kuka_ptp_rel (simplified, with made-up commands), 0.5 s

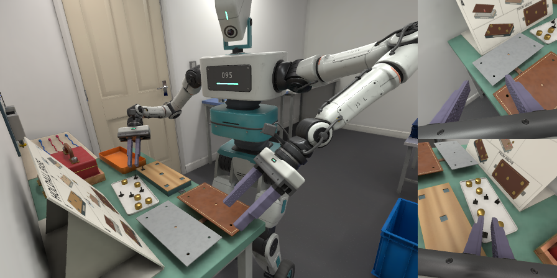R joints -14 51 11 121 -102 60 -31, 447 -269 893, 54 54 -64, 71 -70 1, 16. L joints -44 113 16 119 81 -8 -169, 505 260 928, 59 -46 -67, -62 -79 0, 76. Torso joints 366. Base. Camera 874 517 1281, -71 -62 -34, -63 77 -7

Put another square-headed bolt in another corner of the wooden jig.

R: PTP_REL {A1 32.44, A2 -2.49, A3 -20.66, A4 -28.48, A5 13.88, A6 15.86, A7 -25.90}
L: PTP_REL {A1 0.00, A2 -0.03, A3 0.01, A4 0.01, A5 -0.05, A6 -0.02, A7 0.03}
